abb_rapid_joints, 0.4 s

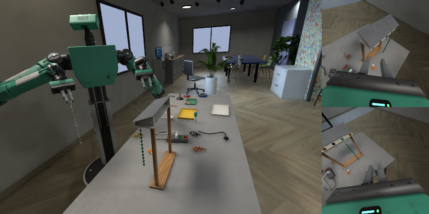R joints 50 56 -50 137 36 -79 -125, 556 -212 1198, 77 17 -62, 21 -98 0, 13. L joints 26 31 -16 138 -153 96 28, 551 221 1200, 77 -17 -61, -21 -98 0, 32. Torso joints 794. Base. Camera 1472 -183 1433, -83 44 -35, 48 87 -5
T_ROB_R: MoveAbsJ [50.2,56.3,-49.7,136.5,36.0,-79.1,-124.8], vmax, fine, tool0;
T_ROB_R: g_MoveTo 13.5;
T_ROB_L: MoveAbsJ [26.2,31.2,-16.4,137.5,-152.6,96.1,27.6], vmax, fine, tool0;
T_ROB_L: g_MoveTo 31.5;
Set_torso [793.6];
Set_base [0.0,0.0,0.0];

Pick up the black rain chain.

T_ROB_R: MoveAbsJ [50.1,56.4,-49.6,136.5,36.1,-78.9,-124.8], vmax, fine, tool0;
T_ROB_R: g_MoveTo 7.1;
T_ROB_L: MoveAbsJ [26.3,31.1,-16.6,137.5,-152.7,96.2,27.7], vmax, fine, tool0;
Set_base [-0.7,41.5,-3.0];
